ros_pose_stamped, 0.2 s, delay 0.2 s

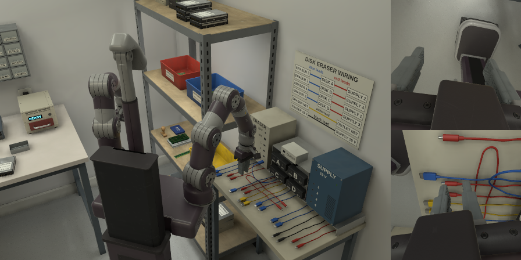R 371 -303 92, -3 4 -100, 85 -53 -5, 22. L 323 258 241, 0 0 -100, 0 -100 0, 94. Base. Camera -995 -553 1138, 81 29 -51, 31 -95 -4
right_pose: {position: {x: 0.3705, y: -0.3031, z: 0.0916}, orientation: {x: -0.875, y: -0.484, z: 0.005, w: 0.027}}
right_gripper: {position: 0.0217}
left_pose: {position: {x: 0.3227, y: 0.2578, z: 0.2411}, orientation: {x: -1.000, y: 0.000, z: 0.001, w: 0.000}}
left_gripper: {position: 0.0940}
base: {forward: 0.0000, left: 0.0000, turn_left: 0.000}

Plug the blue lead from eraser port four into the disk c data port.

right_pose: {position: {x: 0.3364, y: -0.2769, z: 0.0688}, orientation: {x: -0.644, y: -0.756, z: -0.016, w: 0.114}}
left_pose: {position: {x: 0.3229, y: 0.2578, z: 0.2410}, orientation: {x: -1.000, y: 0.000, z: 0.000, w: 0.000}}
base: {forward: -0.0001, left: 0.0001, turn_left: 0.000}
